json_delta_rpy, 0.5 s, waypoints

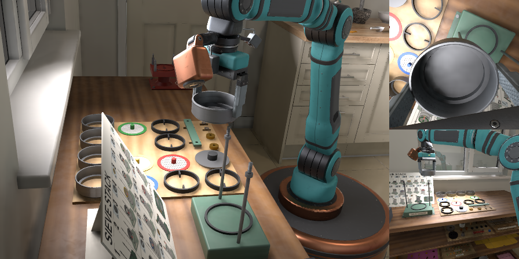R 718 349 305, 0 -1 -100, -42 91 -1, 105. Camera 1098 1099 647, -37 -82 -44, -93 37 7

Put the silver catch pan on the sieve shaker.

{"arm": {"position": {"x": -20.2, "y": 91.0, "z": -59.7}, "rotation": {"roll": 0.5, "pitch": 0.1, "yaw": 1.1}, "grip": 0.88}}
